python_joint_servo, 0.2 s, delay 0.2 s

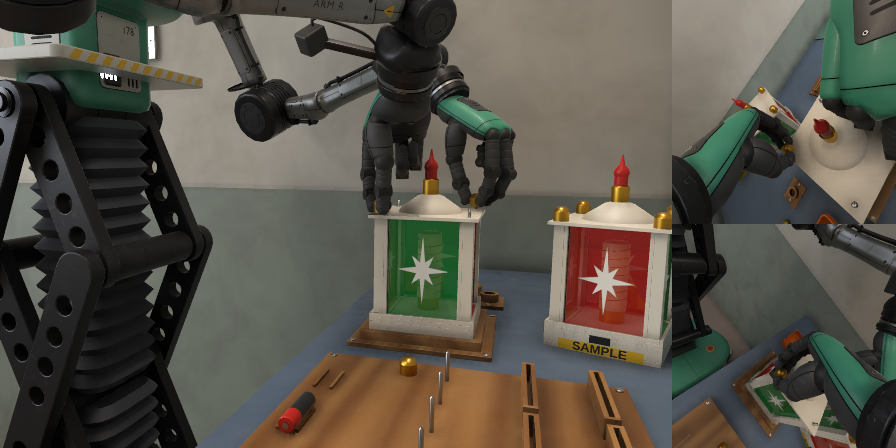R joints 40 22 -59 87 77 -76 -65, 372 26 973, 0 0 -100, -39 92 0, 9, tips 16 34 124, 24 58 125, 6 59 125, -10 41 58, -21 40 53. L joints 11 21 -20 103 27 -68 -5, 475 131 975, 1 0 -100, -87 48 -1, 10, tips 17 -35 124, 23 -60 125, 6 -60 125, -9 -40 58, -21 -40 53. Torso joints 450. Base. Camera 523 -604 1028, -31 94 -13, 95 31 0
right.servo_j([0.700, 0.380, -1.025, 1.520, 1.349, -1.331, -1.140])
right.gripper.move(0.009)
right.move_thumb(0.016, 0.034, 0.124)
right.move_index(0.024, 0.058, 0.125)
right.move_middle(0.006, 0.059, 0.125)
right.move_ring(-0.010, 0.041, 0.058)
right.move_little(-0.021, 0.040, 0.053)
left.servo_j([0.188, 0.360, -0.347, 1.800, 0.470, -1.189, -0.094])
left.gripper.move(0.010)
left.move_thumb(0.017, -0.035, 0.124)
left.move_index(0.023, -0.060, 0.125)
left.move_middle(0.006, -0.060, 0.125)
left.move_ring(-0.009, -0.040, 0.058)
left.move_little(-0.021, -0.040, 0.053)
torso.move(0.450)
base.move(0.000, 0.000, 0.000)

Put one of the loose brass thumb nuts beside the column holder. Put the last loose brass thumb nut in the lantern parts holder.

right.servo_j([0.800, 0.271, -1.075, 1.332, 1.460, -1.523, -1.493])
right.gripper.move(0.000)
right.move_thumb(0.016, 0.045, 0.121)
right.move_index(0.023, 0.053, 0.123)
right.move_middle(0.006, 0.054, 0.123)
right.move_ring(-0.010, 0.042, 0.056)
right.move_little(-0.021, 0.041, 0.051)
left.servo_j([0.129, 0.242, -0.348, 1.854, 0.101, -1.249, 0.280])
left.gripper.move(0.000)
left.move_thumb(0.016, -0.046, 0.120)
left.move_index(0.022, -0.055, 0.123)
left.move_middle(0.006, -0.055, 0.123)
left.move_ring(-0.010, -0.042, 0.056)
left.move_little(-0.021, -0.041, 0.051)
